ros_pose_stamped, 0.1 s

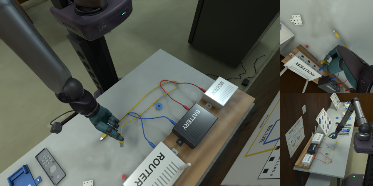R 453 -303 109, 93 11 -36, -36 -3 -93, 0, tips 16 36 124, 18 57 125, 7 45 62, -10 43 56, -22 42 51. Base. Camera 621 -338 621, -38 37 -85, 77 63 -7
pose: {position: {x: 0.4526, y: -0.3026, z: 0.1087}, orientation: {x: -0.615, y: 0.550, z: -0.373, w: 0.424}}
gripper: {position: 0.0004}
thumb: {thumb_x: 0.0161, thumb_y: 0.0357, thumb_z: 0.1240}
index: {index_x: 0.0175, index_y: 0.0571, index_z: 0.1252}
middle: {middle_x: 0.0066, middle_y: 0.0451, middle_z: 0.0623}
ring: {ring_x: -0.0097, ring_y: 0.0428, ring_z: 0.0559}
little: {little_x: -0.0220, little_y: 0.0420, little_z: 0.0507}
base: {forward: 0.0000, left: 0.0000, turn_left: 0.000}

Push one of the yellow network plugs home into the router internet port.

pose: {position: {x: 0.4641, y: -0.2979, z: 0.0967}, orientation: {x: -0.635, y: 0.478, z: -0.353, w: 0.493}}
gripper: {position: 0.0000}
thumb: {thumb_x: 0.0200, thumb_y: 0.0485, thumb_z: 0.1197}
index: {index_x: 0.0181, index_y: 0.0435, index_z: 0.1203}
middle: {middle_x: 0.0066, middle_y: 0.0452, middle_z: 0.0623}
ring: {ring_x: -0.0098, ring_y: 0.0424, ring_z: 0.0561}
little: {little_x: -0.0214, little_y: 0.0413, little_z: 0.0512}
base: {forward: 0.0001, left: 0.0000, turn_left: 0.000}
